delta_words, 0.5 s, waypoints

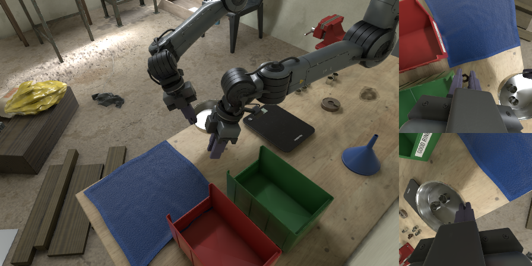R -51 618 655, 36 93 -12, -93 34 -14, 3. L 14 575 479, -27 96 -9, -20 4 98, 18. Camera 1636, -3 72 69, 100 5 0

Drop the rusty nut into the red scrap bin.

R up 1 near 1 tipaway 0 close 3 L left 7 down 12 near 140 tipnear 1 tipright 6 close 18
